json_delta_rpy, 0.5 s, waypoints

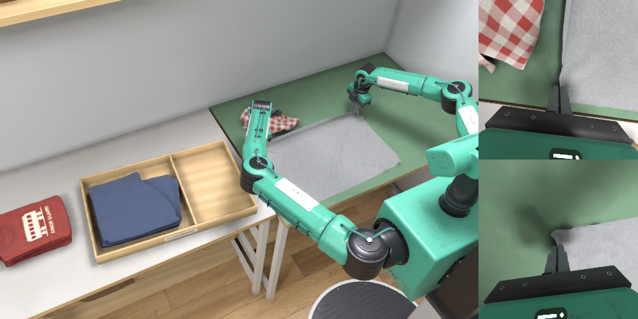R 776 -313 820, 1 0 -100, -100 0 -1, 2. L 770 179 817, 0 -1 -100, -100 0 0, 2. Base. Camera -262 820 2166, 57 -30 -76, -45 -90 3

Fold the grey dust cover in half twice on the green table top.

{"right": {"position": {"x": -52.2, "y": 1.5, "z": 58.5}, "rotation": {"roll": 1.1, "pitch": -4.3, "yaw": 0.0}}, "left": {"position": {"x": -52.8, "y": 1.1, "z": 58.0}, "rotation": {"roll": -1.1, "pitch": -4.1, "yaw": 0.1}, "grip": 0.00}}
